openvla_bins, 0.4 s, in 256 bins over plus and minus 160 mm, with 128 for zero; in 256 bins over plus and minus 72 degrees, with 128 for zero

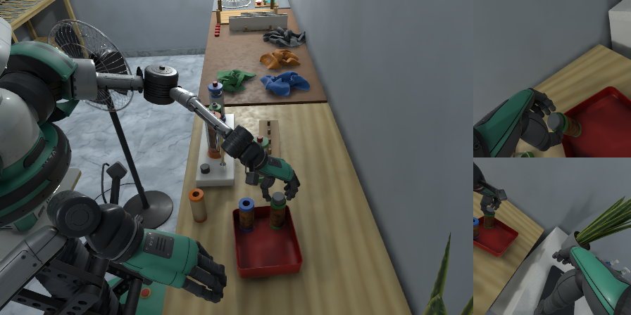R -88 200 538, 4 75 66, 100 -3 -3, 96, tips 15 -12 123, 21 106 124, 4 106 125, -13 107 122, -28 104 102. L 115 106 890, 4 74 67, -99 11 -7, 39, tips 15 -20 124, 21 -74 125, 4 -74 125, -12 -75 122, -27 -77 109. Base. Camera 806, -4 -75 -66

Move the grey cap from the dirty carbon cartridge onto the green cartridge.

128 128 128 128 128 128 255 128 128 128 128 128 128 128 128 128 128 128 128 128 128 128 128 128 128 128 128 128 76 128 123 128 128 133 128 128 132 128 128 137 128 128 136 128 128 128 128
